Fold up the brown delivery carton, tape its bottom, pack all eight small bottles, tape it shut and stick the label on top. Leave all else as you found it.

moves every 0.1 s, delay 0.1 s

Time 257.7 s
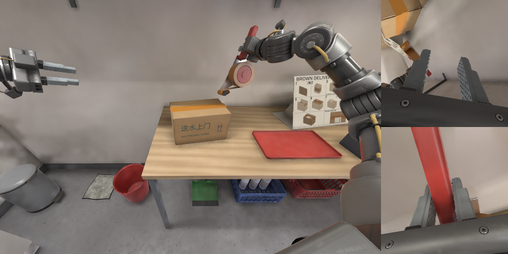C537 R558523421481524595587550505022e616538322 L405535358563536568473428564038e352523248 E483538

R495522504478508523500 L516517477520504529500e493493477
R496523500478510523500 L517518476519505530500e495491479
R495524497478511522500 L517517477518505529503e497492483
R495525493478513522500e483487507 L514514480514505525500
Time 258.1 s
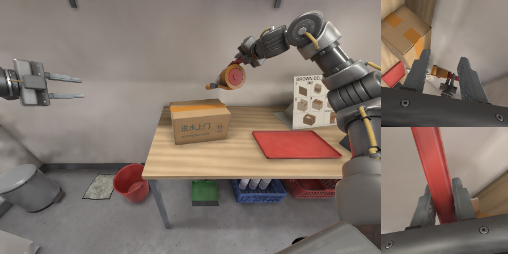C537 R556532421482543589569570480022e608534327 L411541350554540574505411545038e350520240 E483538

R495525490478514521500e487480502 L509511486510504519500
R496525485478515521500e492477498 L505505492506502511500
R497525482478516520500e493478497 L502503496
R498524478478518519500e493478496
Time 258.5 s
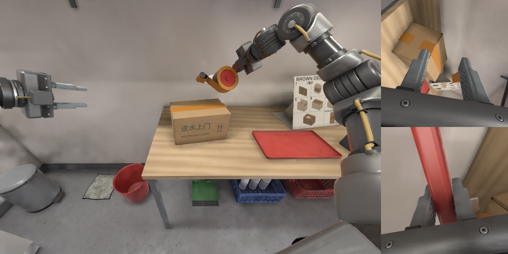C537 R555543416484562577540575448022e605527327 L413544347549542577522409535041e350519237 E483538

R498524475478519518500e494478495
R497522471479520516500e494480495
R497520468479521515500e495480494
R498519464479522514500e497477491
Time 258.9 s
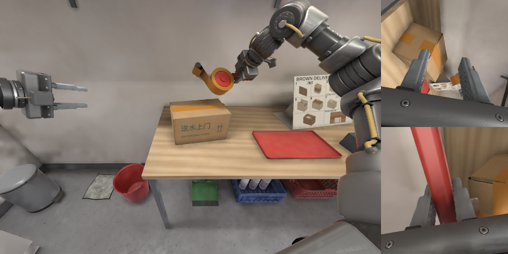C537 R554553406487578561505562422022e602519325 L413544347549542577522409535041e350519237 E483538

R499517461480523514500e498475489
R499514458480524512500e498475487 L500499499
R498512456480525511500e498476487
R498508461483521508500e499480488
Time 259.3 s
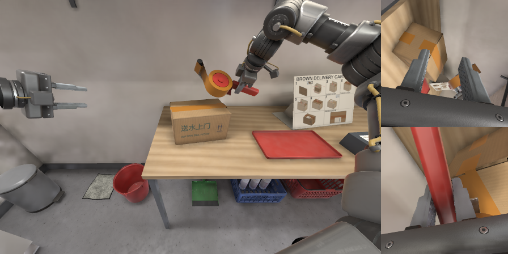C537 R553559390491590542468537413022e601509320 L413544346549542577522409535041e350519237 E483538

R499505469487516506500e500486491
R499502481493509504500e501492494
hold
hold
